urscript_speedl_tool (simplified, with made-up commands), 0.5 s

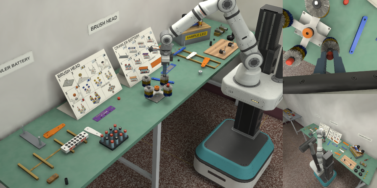R 140 1095 1784, 0 100 0, 3 0 100, 15. Base. Camera 1239, 0 58 82, 100 0 0

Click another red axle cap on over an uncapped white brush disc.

speedl(in_tool([0.000, 0.001, 0.027, 0.00, 0.00, 0.00]), a=5)
rq_move(255)
set_base([0.000, 0.000, 0.000])
